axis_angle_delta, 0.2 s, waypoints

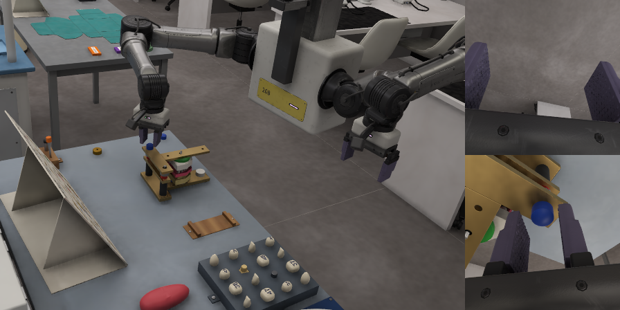R 492 -143 143, 0 1 -100, 54 -84 -1, 31. L 333 474 346, 0 0 -100, 0 -100 0, 94. Base. Camera 1303 960 948, -62 -58 -52, -73 67 13

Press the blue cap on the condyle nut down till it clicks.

right position: 0.0 0.0 0.2; gripper: 1.4
left position: 0.0 0.0 0.0
base: 0.0 0.0 0.0
